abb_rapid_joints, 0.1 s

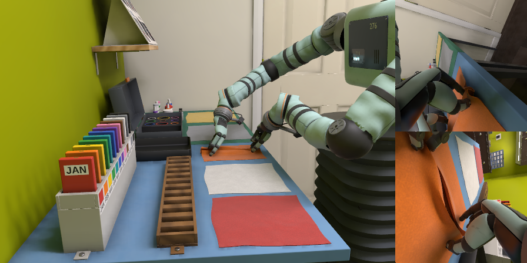R joints 45 53 -60 97 81 -36 -46, 506 -149 11, 50 0 -87, 0 100 1, 29, tips 11 12 104, 12 69 105, 6 37 60. L joints 44 11 -69 99 34 -67 9, 366 -143 12, 51 -2 -86, 1 100 -2, 2, tips 13 -31 103, 13 -53 105, 5 -38 53. Torso joints 281. Base. Camera 596 888 345, -4 -97 -25, -100 5 -3
T_ROB_R: MoveAbsJ [45.0,53.5,-60.3,96.9,80.6,-35.8,-46.1], vmax, fine, tool0;
T_ROB_R: g_MoveTo 28.5;
T_ROB_R: Set_thumb [11.1,11.9,104.3];
T_ROB_R: Set_index [12.4,69.3,105.4];
T_ROB_R: Set_middle [5.7,36.7,60.2];
T_ROB_L: MoveAbsJ [44.1,10.7,-69.1,99.1,33.7,-66.8,8.6], vmax, fine, tool0;
T_ROB_L: g_MoveTo 1.7;
T_ROB_L: Set_thumb [12.6,-30.8,103.2];
T_ROB_L: Set_index [12.8,-52.5,105.3];
T_ROB_L: Set_middle [5.2,-37.7,52.7];
Set_torso [281.3];
Set_base [0.0,0.0,0.0];

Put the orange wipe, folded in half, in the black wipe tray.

T_ROB_R: MoveAbsJ [45.0,53.3,-60.4,96.4,81.0,-35.6,-46.8], vmax, fine, tool0;
T_ROB_R: g_MoveTo 4.4;
T_ROB_R: Set_thumb [14.2,28.9,102.3];
T_ROB_R: Set_index [14.4,52.3,103.4];
T_ROB_R: Set_middle [5.7,36.7,57.2];
T_ROB_L: MoveAbsJ [44.1,10.7,-69.2,98.7,33.8,-66.7,8.4], vmax, fine, tool0;
T_ROB_L: g_MoveTo 1.0;
T_ROB_L: Set_thumb [12.6,-28.8,103.2];
T_ROB_L: Set_index [13.7,-49.2,105.0];
T_ROB_L: Set_middle [5.2,-36.7,56.7];
Set_base [-0.1,0.0,0.0];
